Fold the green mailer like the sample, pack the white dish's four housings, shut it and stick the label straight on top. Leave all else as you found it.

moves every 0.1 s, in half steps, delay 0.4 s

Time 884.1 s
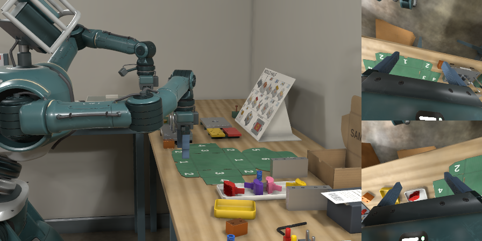C513 R506613610500600500486500599110e484568540 L472597696501600499486501599110e402532724

hold
R500494500 L500494500
R500480500e500482500 L500480500e500482500
R500464500e500464500 L500464500e500464500
R500454500e500454500 L500454500e500454500
R500452500e500454500 L500452500e498454499
R500454500e500456500 L500454500e498456499
R500464500e500462500 L500464500e502460501
R500480500e500474500 L500482500e503474502
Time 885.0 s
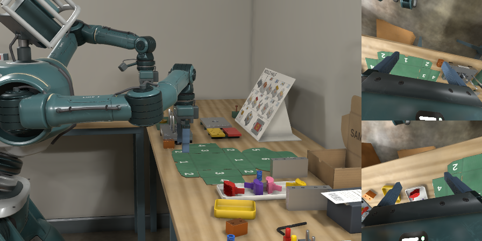C513 R506608610500600500486500599110e484564540 L472591696501600499486501599110e402528724

R500496500
hold
hold
hold
hold
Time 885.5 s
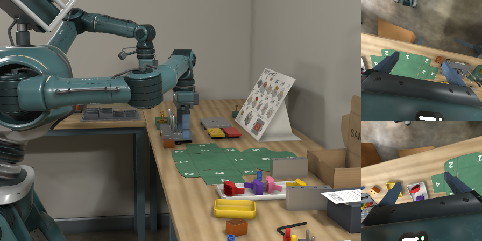C513 R506598610500600500486500599110e484553540 L472583696501600499486501599110e402518724

hold
L499498504500498500500
L496498512501496498500
L495498518500494497500
L493500524501490496500e478506507
L491500530501488496500e474506506
L489500534499486494500e469512510
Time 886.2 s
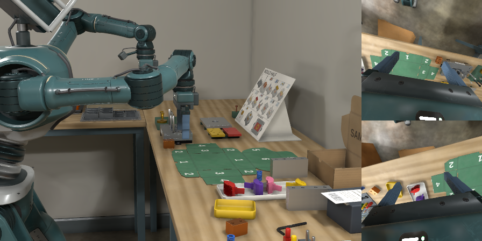C513 R506599610500600500486500599110e484553539 L472583696501600499486501599110e402518724

L486502537499484494500e465518512
L484504540499484494500e464522514
L484508540499482494500e462528515
L484512537497482493500e461532514
L483518535496482492500e464538514
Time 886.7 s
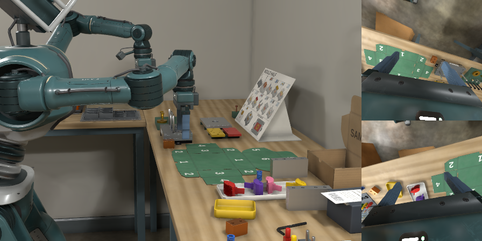C513 R506599610500600500486500599110e484553539 L469582703505600499476502597110e395520727

L487520530495482494500
L488526524493484493500
L494530515493486493500
L500534507492488494500e486556512
L506534499492490494500e494564513
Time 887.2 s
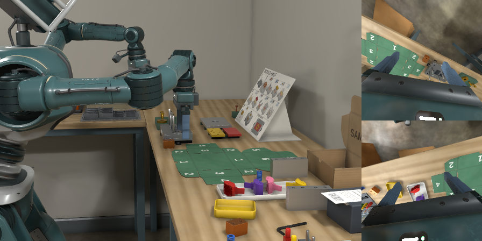C513 R506599610500600500486500599110e484553539 L465585713511599498461506592110e385529730

L512536489490494493500e502566511
L518534478492496494500e512564511
L526532469493498495500e524558507
L533528460495502494500e534554504
L538524453495506494500
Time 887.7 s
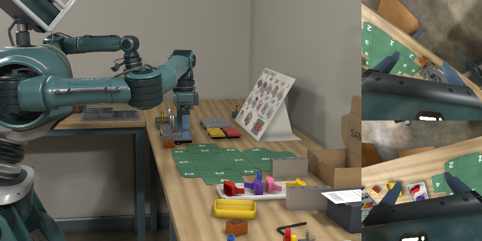C513 R506599610500600500486500599110e484553539 L464594717518598492451516586110e380544734

L541516448497508493500e550550501
L543510445502510494500e554522499
L546502442506512492500e558510497
L546498442506512492500e557508496
L542496444509512491500e559504492
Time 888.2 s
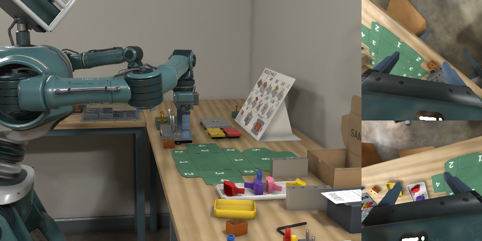C513 R506599610500600500486500599110e484553539 L472602707523596486452524584110e387561736

L539490444511512491500e557498491
L537486448511512491500e557492488
L533484452511512491500e552484488
L530482457514512490500e552480485
L528480463516512491500e545472488
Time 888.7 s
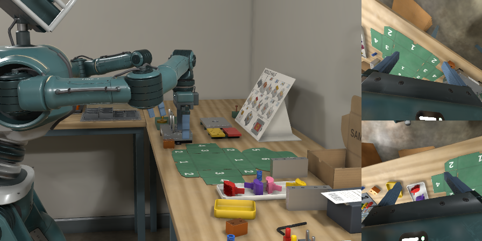C513 R506599610500600500486500599110e484553540 L484603692528595488463523590110e403565735

L523482467516510491500e542472485
Re500502500 L521482473513508492500e534474487
L518482478513506492500e529474486
L514484483512504494500e521474490
L510488485509504494500e520482489
